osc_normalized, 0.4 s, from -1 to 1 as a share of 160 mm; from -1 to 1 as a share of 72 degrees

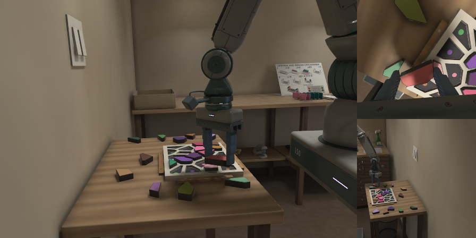R 401 10 63, -1 0 -100, 65 -76 -1, 60. Base. Camera 494 641 288, 1 -98 -20, -100 0 -3

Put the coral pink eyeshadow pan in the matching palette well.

[0.079, -0.237, 0.000, 0.006, -0.005, 0.510, 0.05, 0.000, 0.000, 0.000]
